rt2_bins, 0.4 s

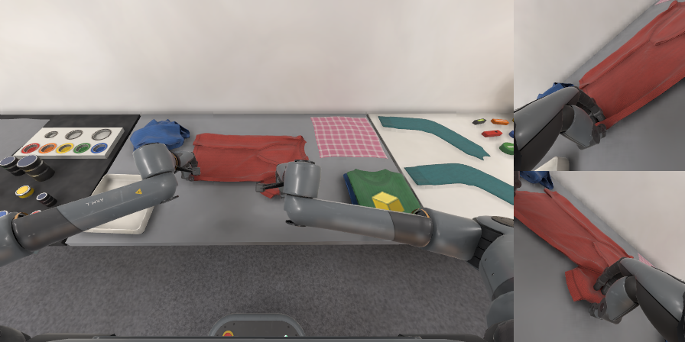R 500 -79 798, 1 0 -100, 100 0 1, 25, tips 17 27 124, 25 68 125, 6 70 124, -14 67 121. L 554 218 795, 1 0 -100, -100 1 -1, 4, tips 18 -42 120, 25 -59 122, 6 -65 123, -14 -65 121. Base. Head 0 50. Camera 125 0 1333, 64 0 -76, 0 -100 0

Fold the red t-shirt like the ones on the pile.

0 130 128 131 129 125 128 231 129 138 125 127 123 126 128 125 127 128 125 128 128 127 131 128 126 128 255 127 131 130 128 128 129 128 129 129 128 131 128 128 128 128 128 128
